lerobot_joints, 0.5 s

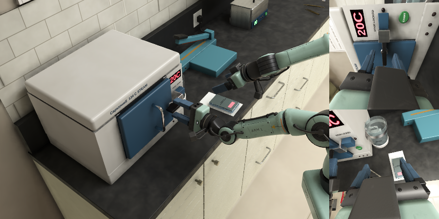R joints 19 -18 -3 126 108 -21 -114, 321 -451 1076, 59 -46 -66, -62 -79 0, 87. L joints -72 69 -47 79 8 -35 -84, 502 -334 1066, 79 -62 0, 13 17 -98, 51. Torso joints 311. Camera 477 570 1871, 6 -74 -67, -100 -1 -8
{"right_j1.pos": 19.2, "right_j2.pos": -18.4, "right_j3.pos": -3.1, "right_j4.pos": 125.6, "right_j5.pos": 108.2, "right_j6.pos": -21.4, "right_j7.pos": -114.2, "right_grip.pos": 93, "left_j1.pos": -72.5, "left_j2.pos": 68.8, "left_j3.pos": -47.1, "left_j4.pos": 78.8, "left_j5.pos": 7.7, "left_j6.pos": -34.9, "left_j7.pos": -84.0, "left_grip.pos": 54, "t1.pos": 311.1}

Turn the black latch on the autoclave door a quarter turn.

{"right_j1.pos": 19.1, "right_j2.pos": -18.4, "right_j3.pos": -3.1, "right_j4.pos": 125.5, "right_j5.pos": 108.2, "right_j6.pos": -21.4, "right_j7.pos": -114.2, "right_grip.pos": 93, "left_j1.pos": -80.3, "left_j2.pos": 61.4, "left_j3.pos": -48.7, "left_j4.pos": 98.7, "left_j5.pos": 7.4, "left_j6.pos": -44.6, "left_j7.pos": -84.7, "left_grip.pos": 100, "t1.pos": 311.1}
